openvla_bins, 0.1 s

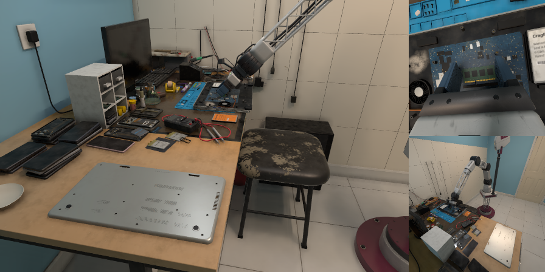R 84 -223 1337, -67 60 44, 17 -45 88, 66. Camera 453, 0 -89 -46

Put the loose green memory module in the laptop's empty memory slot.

130 128 128 128 128 128 154
